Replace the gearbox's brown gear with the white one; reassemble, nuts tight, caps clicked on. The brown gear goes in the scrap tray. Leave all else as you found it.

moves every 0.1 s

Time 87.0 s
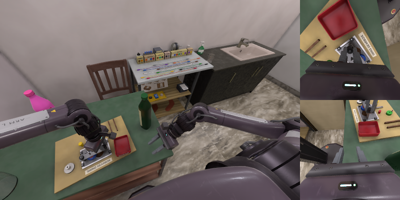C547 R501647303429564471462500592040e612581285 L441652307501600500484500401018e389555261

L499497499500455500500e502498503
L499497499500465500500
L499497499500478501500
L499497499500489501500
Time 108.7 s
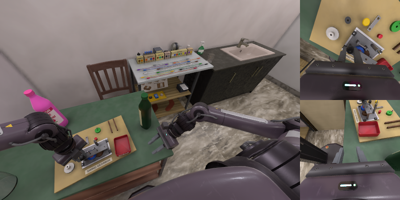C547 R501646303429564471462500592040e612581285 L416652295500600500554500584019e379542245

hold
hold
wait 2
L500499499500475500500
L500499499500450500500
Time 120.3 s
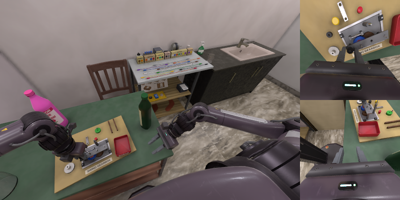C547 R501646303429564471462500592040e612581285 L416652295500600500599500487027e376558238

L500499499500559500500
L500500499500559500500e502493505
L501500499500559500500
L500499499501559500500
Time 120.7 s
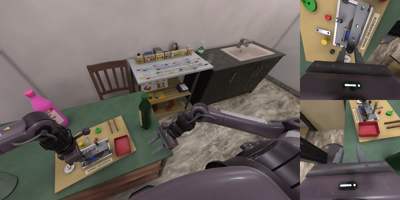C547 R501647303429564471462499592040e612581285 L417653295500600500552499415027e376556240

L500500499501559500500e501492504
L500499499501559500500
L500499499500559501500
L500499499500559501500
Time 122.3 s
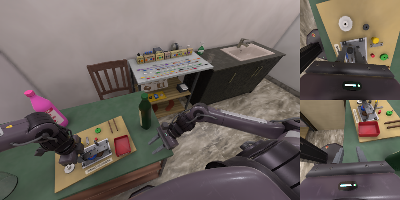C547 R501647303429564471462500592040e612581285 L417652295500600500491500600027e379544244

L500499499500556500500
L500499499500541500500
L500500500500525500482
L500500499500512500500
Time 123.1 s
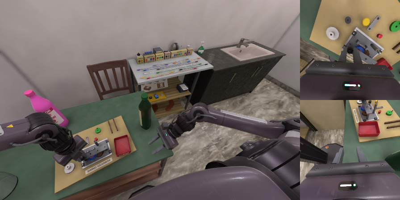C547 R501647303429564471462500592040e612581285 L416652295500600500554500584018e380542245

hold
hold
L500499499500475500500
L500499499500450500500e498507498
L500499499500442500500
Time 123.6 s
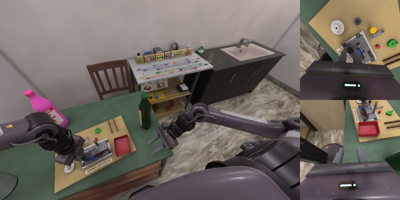C547 R501646303429564471462500592040e612581285 L417652295500600500509500600018e379543244

L500498499500441500500
L500498499500441500500
L500499499500441500500
L500499499501441500500e498507497
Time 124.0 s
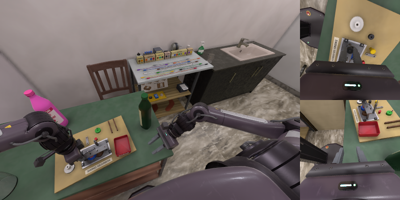C547 R501646303429564471462500592040e612581285 L417652295500600500428500569018e378548242

L500498499501441500500
L500498499500441500500
L500498499500441499500
L500498499501441499500e498508497
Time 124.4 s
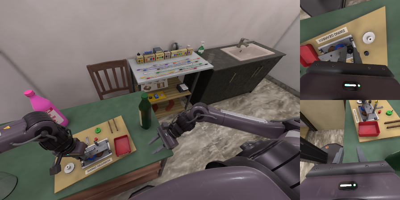C547 R501647303429564471462500592040e612581285 L417652294500600500401500486018e377552241

L500498499501441500500
L500498499500441500500
L500498499500441499500e499505498
L500498499501441500500
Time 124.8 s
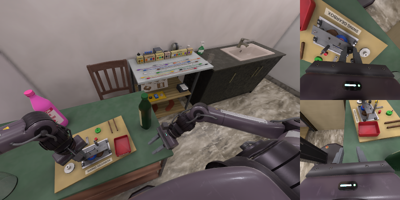C547 R501646303429564471462500592040e612581285 L416652294500600500449500414018e376554240

L500497499501441500500
L500497499500441499500
L500497499500441500500
L500497500501441500500e501502501
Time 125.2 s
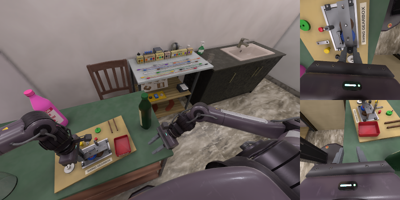C547 R501646303429564471462500592040e612581285 L417652294500600500535500406018e376558239

L500497500501441500500e501494503
L500497499501441500500
L500497499500441500500e500502500
L500496499500441499500e500496501
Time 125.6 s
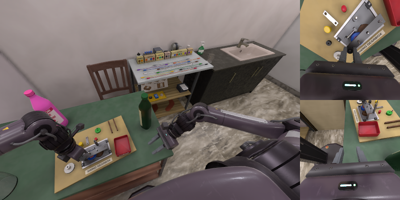C547 R501646303429564471462500592040e612581285 L417652294500600499595500469018e376558239

L500496499501441500500e499496499
L500496499501441500500e500502499
L500496499500444500500e500505499
L500498498500458500500e500503500
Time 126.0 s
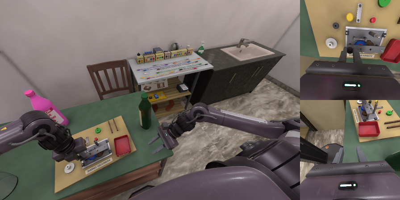C547 R501647303429564471462499592040e612581285 L416651295500600500586500551018e376558238

L500501499500475500500
L500501499500489500500
hold
hold
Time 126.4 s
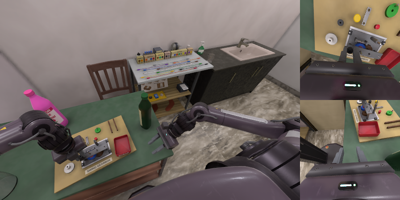C547 R501646303429564471462500592040e612581285 L416651295500600500577500564018e376558238

L500493499500505500500
L500487499500512500500e500488502
L496489502500520500500e500484502
L491495506500527500500e501491502
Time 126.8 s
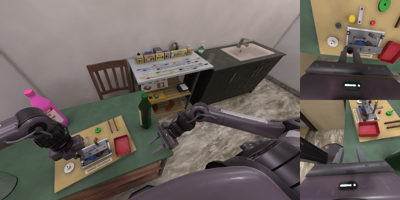C547 R501646303429564471462500592040e612581285 L415647296500600500590500544018e376554238

L481499513500530500500e501494505
L473502518500530500500
L467510523500530500500
L464519524500529500500
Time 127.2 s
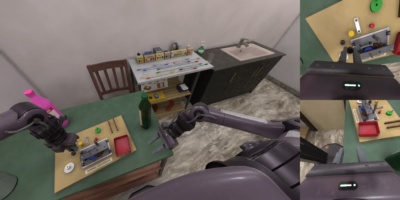C547 R501646303429564471462500592040e612581285 L403650305501600499600499500018e377553241

L467525522501523500500
L473527518501515501500
L482524512501508501500
L489518507
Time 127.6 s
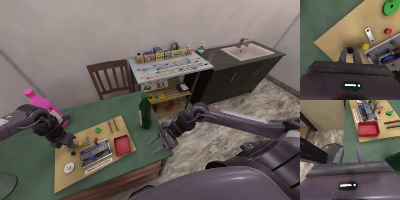C547 R501646303429564471462500592040e612581285 L392661312500600500598500480018e380557247

L495511503
L499506500500500500500
L501503499
hold
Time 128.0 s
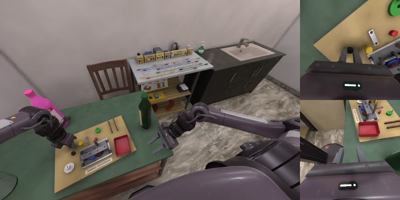C547 R501646303429564471462500592040e612581285 L392664313500600500598500480018e381559248

hold
hold
L501500499500500500514
hold
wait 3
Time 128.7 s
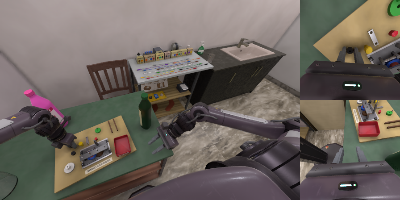C547 R501646303429564471462500592040e612581285 L392664313500600500598500480031e381559249

hold
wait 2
L500495499
L500487499
L503475498500503500508
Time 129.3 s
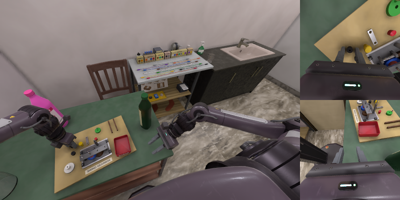C547 R501646303429564471462500592040e612581285 L392662313500600500598500480032e381558248

L510464496500508500500
L522462492500515500500
L536470488500523500500
L546482486500529500500
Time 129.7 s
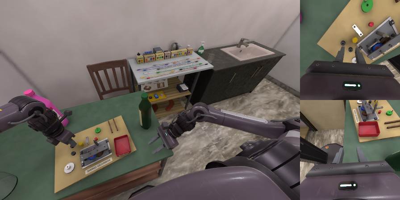C547 R501646303429564471462500592040e612581285 L401647310500600500591500459040e379551245

L549493484500530500500e503493507
L549498485500530500500e507494513
L546500486500530500500
L536504488500526500500
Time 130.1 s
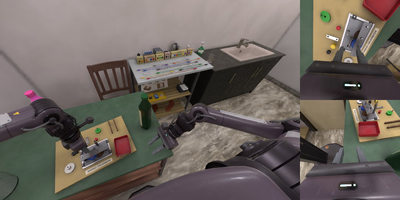C547 R501647303429564471462500592040e612582285 L422646303500600501563501422040e381550249

L523510492500519499500
L512513495499511499500
L504510497500504500500
L501505499
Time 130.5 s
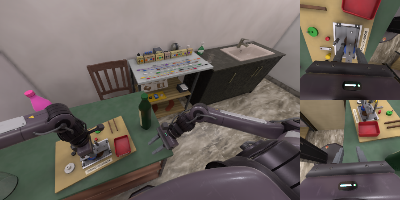C547 R501647303429564471462500592040e612582285 L429651301500600500547500411040e383552252

hold
hold
hold
L499504499
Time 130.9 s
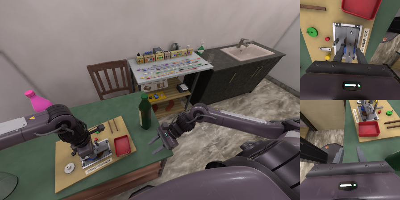C547 R501647303429564471462500592040e612582285 L429652301500600500547500412040e383552252

L498509499
L499509498
L500506499500500500477
hold
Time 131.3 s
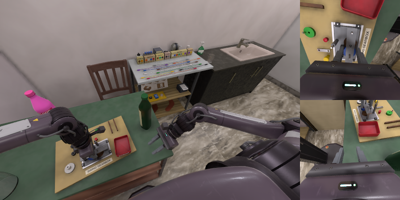C547 R501647303429564471462500592040e612582285 L429655301500600500547500412040e383554253

hold
hold
hold
hold
L499498499
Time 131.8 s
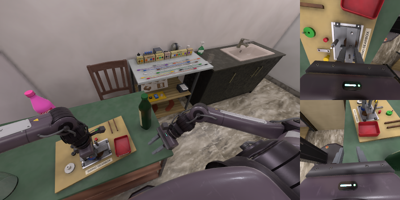C547 R501647303429564471462500592040e612582285 L429655301500600500547500412025e383554253

L500491499
L500483499
L500475499
L500472499e500484498
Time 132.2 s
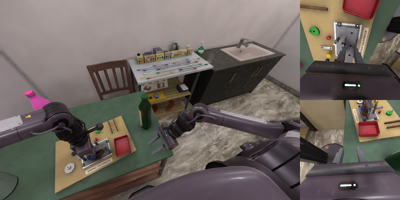C547 R501647303429564471462500592040e612581285 L429647301500600500547500412025e382551251

L502480505e503487504
L505491513e508490512
L510498526e519488525
L514500536
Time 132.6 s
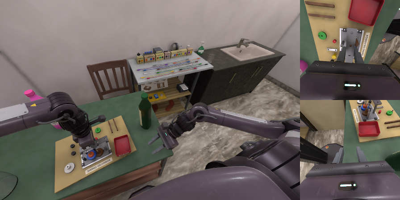C547 R501646303429564471462500592040e612581285 L432643310500600500547500412025e386544257

L517500544
L518504546
L517515546
L516525543
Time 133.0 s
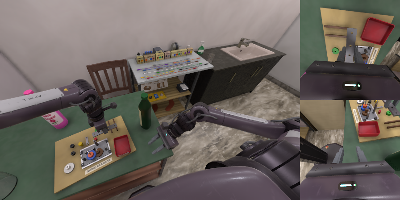C547 R501646303429564471462500592040e612581285 L439647330500600499547499412025e401547271

L513529535
L509528526
L505524515
L501519505
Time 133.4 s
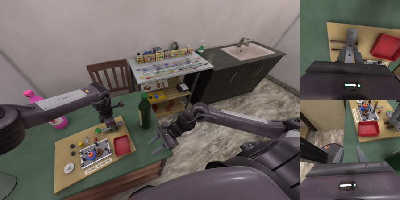C547 R501646303429564471462500592040e612581285 L443659340500600500547500412025e414556279

L500512500
L499507498
hold
hold
hold
